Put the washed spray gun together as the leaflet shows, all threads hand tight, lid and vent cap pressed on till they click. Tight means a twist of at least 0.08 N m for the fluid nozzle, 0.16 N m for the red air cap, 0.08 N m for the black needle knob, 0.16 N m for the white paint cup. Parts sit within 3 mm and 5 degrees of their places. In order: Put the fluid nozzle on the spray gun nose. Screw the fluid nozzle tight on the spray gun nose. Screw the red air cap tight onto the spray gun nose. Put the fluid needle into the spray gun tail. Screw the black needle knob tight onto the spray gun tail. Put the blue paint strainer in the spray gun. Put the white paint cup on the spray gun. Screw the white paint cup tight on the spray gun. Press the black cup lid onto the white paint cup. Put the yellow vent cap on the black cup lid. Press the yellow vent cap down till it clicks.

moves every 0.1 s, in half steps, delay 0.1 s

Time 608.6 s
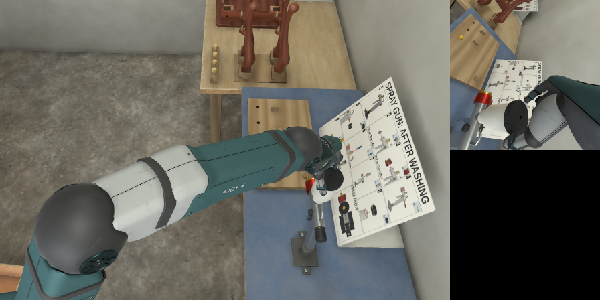C556 R560677352534592480549501587047t515504625i515589626m506543572e460600290

R464504548500490500500t500510500i500490500
R455538568502488501500t500510500i500490500m500500501
R450568584501486503500t500509500i500489500
R448582590501484503500t500509500i500488500
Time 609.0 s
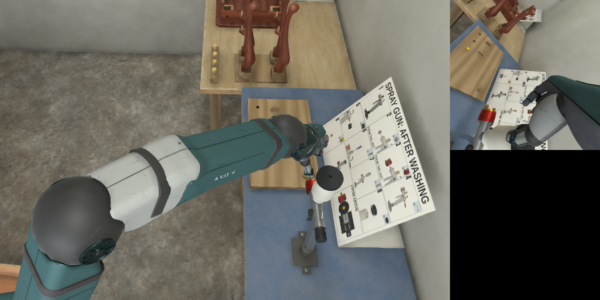C556 R552680363535592483542501591033t515513625i515579626m506544574e459600292

R451590594502484501500t500508500i500492500
R454592596503486502500t500509500i500493500
R459592599502486501500t500502499i500494499
R465592602502484501500t500503500i500498500
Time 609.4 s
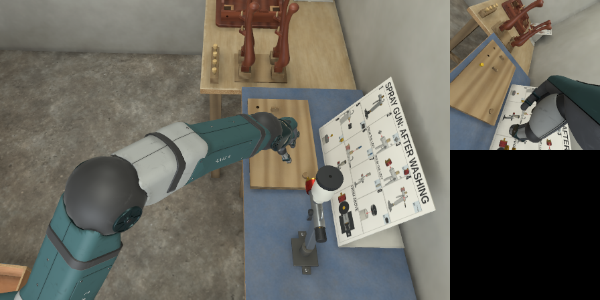C556 R543699382535593487532501595018t515523625i515569626m506544574e462607303

R468592604503486499500t500504499i500495499
R468592604503486499500t501510498i501491498m500500497
R469592603502486501500t500501500i500501500m499500500
R469590603502488501500m500500501
